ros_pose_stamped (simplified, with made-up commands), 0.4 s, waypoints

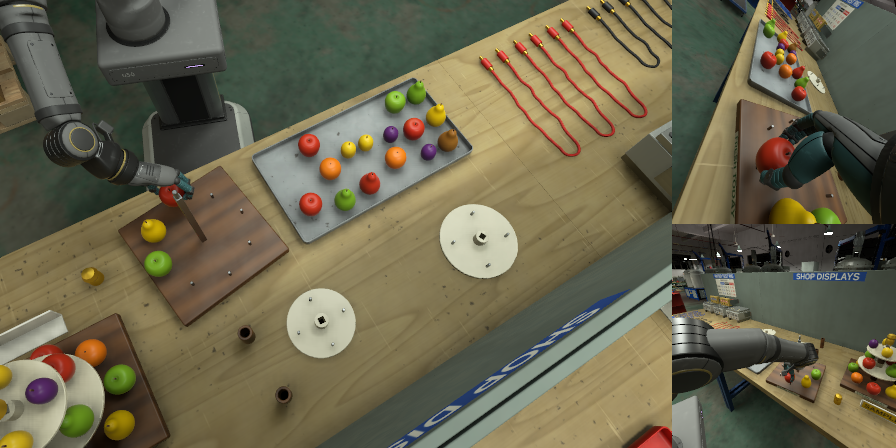R 537 41 82, 0 0 -100, 23 97 0, 43, tips 13 10 105, 18 65 105, 3 65 105. Base. Camera 995 228 909, -36 14 -92, 22 97 6
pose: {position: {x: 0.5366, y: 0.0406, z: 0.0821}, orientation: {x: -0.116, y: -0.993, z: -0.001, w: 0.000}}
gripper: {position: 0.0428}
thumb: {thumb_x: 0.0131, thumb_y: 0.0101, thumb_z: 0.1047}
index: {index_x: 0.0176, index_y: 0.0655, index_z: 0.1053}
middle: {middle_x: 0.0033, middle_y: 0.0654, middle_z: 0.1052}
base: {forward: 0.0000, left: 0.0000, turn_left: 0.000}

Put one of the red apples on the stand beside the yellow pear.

pose: {position: {x: 0.5387, y: 0.0371, z: 0.0787}, orientation: {x: -0.113, y: -0.994, z: 0.003, w: -0.004}}
gripper: {position: 0.0281}
thumb: {thumb_x: 0.0133, thumb_y: 0.0231, thumb_z: 0.1034}
index: {index_x: 0.0171, index_y: 0.0580, index_z: 0.1043}
middle: {middle_x: 0.0039, middle_y: 0.0596, middle_z: 0.1037}
